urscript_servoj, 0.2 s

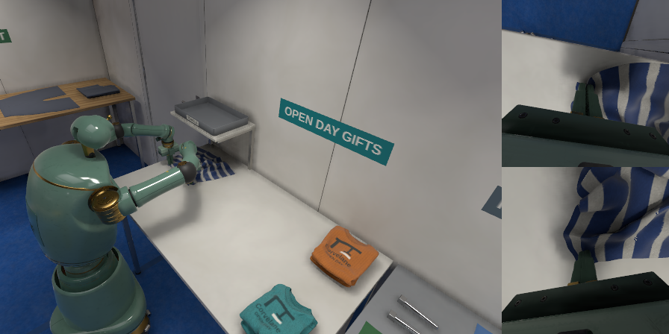R joints 119 10 -107 77 -104 93 -48, 590 -29 14, 0 0 -100, 99 -10 0, 0. L joints 100 39 -80 92 123 -117 1, 592 204 14, 0 0 -100, 100 0 0, 3. Torso joints 154. Base. Camera -31 -1174 997, 56 60 -56, 76 -65 5
servoj([2.0721, 0.1775, -1.8747, 1.3451, -1.8108, 1.6200, -0.8369]) # right
rq_move(255) # right
servoj([1.7521, 0.6727, -1.3958, 1.5984, 2.1453, -2.0381, 0.0195]) # left
rq_move(249) # left
set_torso([0.154])
set_base([0.000, 0.000, 0.0000])

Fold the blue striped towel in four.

servoj([2.0762, 0.1769, -1.8736, 1.3432, -1.8089, 1.6242, -0.8318]) # right
servoj([1.7463, 0.6719, -1.3957, 1.5963, 2.1379, -2.0338, 0.0160]) # left
rq_move(255) # left
set_base([0.000, 0.000, -0.0004])
